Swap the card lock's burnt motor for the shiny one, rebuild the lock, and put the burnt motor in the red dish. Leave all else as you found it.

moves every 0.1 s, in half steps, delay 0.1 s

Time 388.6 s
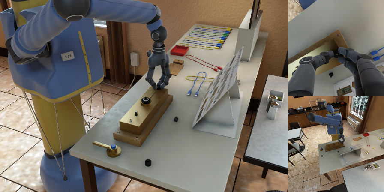C531 R514675566500600500586500552012t500482677i515516677m485517678e436555497

R501496504500536500500
R501496504500514500500
hold
hold
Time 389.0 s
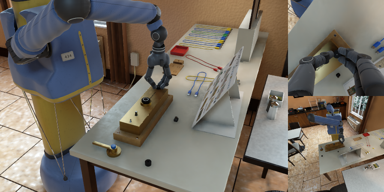C531 R514675566500600500595501531012t500482677i515515677m485517678e437557496

R501496502500528500500
R501496504500552500500e505514491
R501496504501540498500
hold
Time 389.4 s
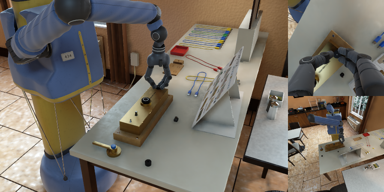C531 R514674567499600500599501514012t500482677i515515677m485518678e437558496

Ri500494497m500487495
hold
R502498501500506500500
R504498501500528500500
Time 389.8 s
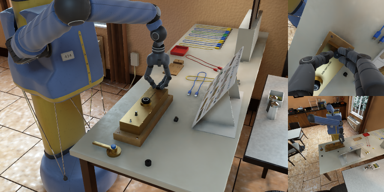C531 R514674567500600500600500507012t500482677i515515677m485519678e437558495

R503496503498548499500
R502496501498538499500
R502498499500516500500i500497499m500484494
R501496498
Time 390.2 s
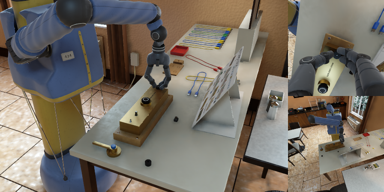C531 R514675567500600500599500484011t500482677i515512676m485520679e439561494

hold
Rt500511496i500499499m500487496
Rt500504499m500496499
Rt500499500i500501500m500501500
Rt500498500i500502500m500502500
Rt500497500i500504500m500503500
Rt500496500i500506500m500504500
Rt500493500i500513501m500507500
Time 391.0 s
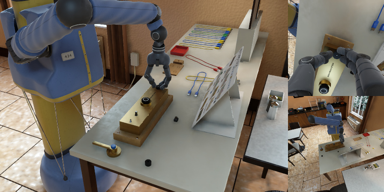C531 R514674567500600500598500483015t500479677i515512677m485522679e438561494

Ri500516501m500504499
Ri500514501m500500499
Ri500504501
R501496504i500499501
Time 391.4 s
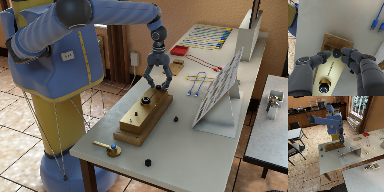C531 R514674566500600500598500482032t500473677i515527677m485527678e438561494

R499480504i500497500e494486506
R500462500500496500500m500501500
R498454491500476500500e472450517
R496460478500452500500e460432521
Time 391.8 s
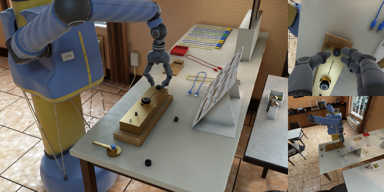C531 R514670567500600500599500484031t500472677i515526678m485526678e436558495

R493474454500434500500e455448505
R490490430500424500500e453472484
R489498419500420500500e455484476
R490498424500424500500m500499500e458484479
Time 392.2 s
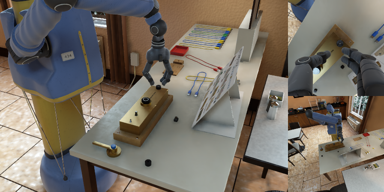C531 R513665557500600500596500529032t500472677i515526678m485527678e427546496

R490498430500426500500e466496475
R490496428500424500500e466502473
R488496421498420501500e465494479
R489496419498420499500e462486486
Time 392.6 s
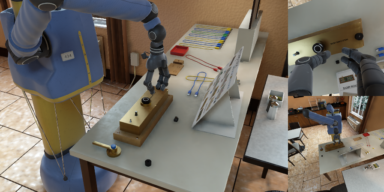C531 R511665540500600501565500576031t500472677i515526678m485526678e418544490

R488498421500418500500e463482491
R488498421500418500500
R488496421498418499500
R488498421498420499500e473484500
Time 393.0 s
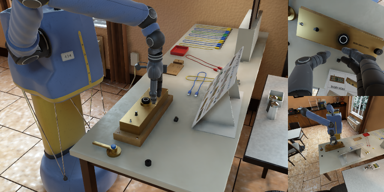C531 R508665522500600501509499600031t500472677i515526678m485526678e409541488

R488498421498420499500e475482505
R488496421498418499500e480484504
R489496419498418499500e482486503
R489496419498418499500e486486506
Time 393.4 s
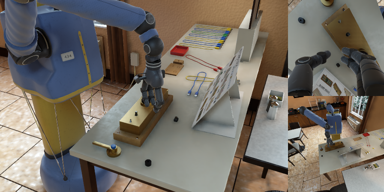C531 R506665504500600500450500587031t500472677i515526678m485526678e403537488

R488498421500418500500e489486507
R489496419500416500500e493486510
R487496419498416499500e497488511
R489498419498418499500e498490512
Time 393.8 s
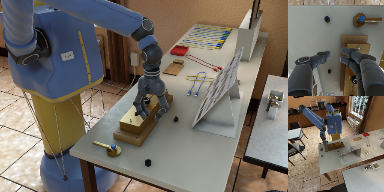C531 R503665486500600501409499542031t500472677i515526678m485526678e399533490

R488496423498420499500e502494507
R489498426498424499500e500510487
R489504432500424500500e497526470
R491512434500422500500e498536464
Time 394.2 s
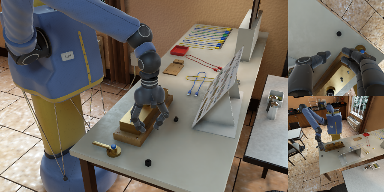C531 R501665469500600500401500483031t500472677i515526678m485526678e398531491

R493524448498418499500e503538463
R495544463498412499500e509544463
R498564480498410499500e511554455
R498578491498410499500e509574442
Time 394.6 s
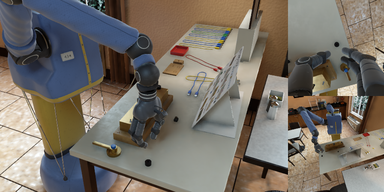C531 R499671456500600500429500429031t500472677i515526678m485526678e398539484

R498574499500426500500e504580439
R499558504500454500500e503570449
R499534504498476499500e502548467
R499514504
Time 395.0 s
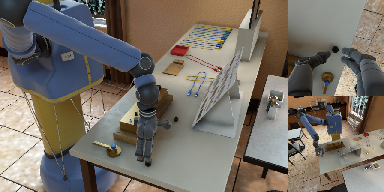C531 R499687455500600500475500403031t500472677i515526678m485526678e399553472

hold
hold
R504514507e505530483
R505530510e507550471
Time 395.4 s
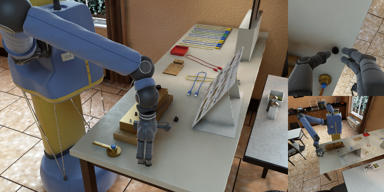C531 R499689455500600500479500402031t500472677i515526678m485526678e398555471

R504532507e505550470
R503520505e502536480
R499508504e502524488
Re504514495
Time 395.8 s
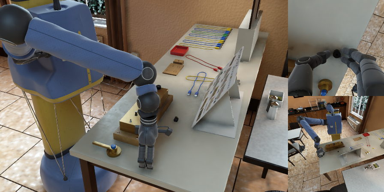C531 R500695456500600500479500402031t500472677i515526678m485526678e399563466

hold
Rt500505500i500496500m500496500
Rt500506500m500495500
Ri500496500
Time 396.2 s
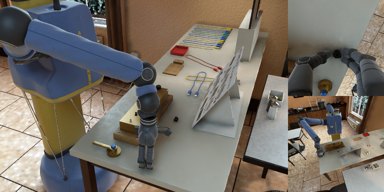C531 R500695456500600500479500402027t500474677i515525678m485524678e398564465

R499500502t500506499i500496500m500495500
Rt500506500i500496500m500495500
Ri500496500m500495500
Rt500500501i500496500m500495500
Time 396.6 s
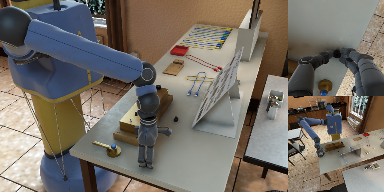C531 R500695456500600500479500402016t500481677i515520678m485519678e398564465

Rt500499500i500495500m500500499
Rt500505498i500498499m500497499
Rt500511496i500495498m500493498
Rt500517493i500492496m500489496
